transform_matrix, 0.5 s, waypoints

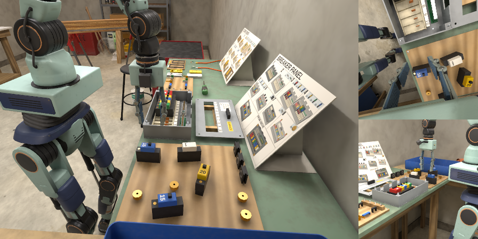R 373 -24 127, 0 1 -100, 99 12 0, 58. Base. Camera 580 -583 486, -17 83 -53, 98 21 1
matrix: -0.123 0.992 0.001 0.373 0.992 0.123 0.014 -0.024 0.013 0.003 -1.000 0.127; gripper: 0.058
base: 0.000 0.000 0.000

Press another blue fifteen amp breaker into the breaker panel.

matrix: -0.115 0.993 0.006 0.378 0.993 0.115 0.002 -0.089 0.001 0.006 -1.000 0.111
